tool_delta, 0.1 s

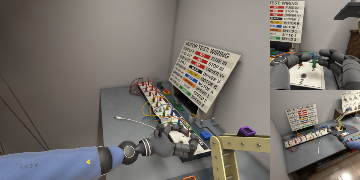R 222 427 413, 95 3 33, 33 0 -95, 19, tips 0 -22 159, 15 20 160, -15 20 160. Base. Camera 538, 0 47 88, 100 0 0

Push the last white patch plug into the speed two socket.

R503498499501499502499t500500499i500500500m500500500 B500500500
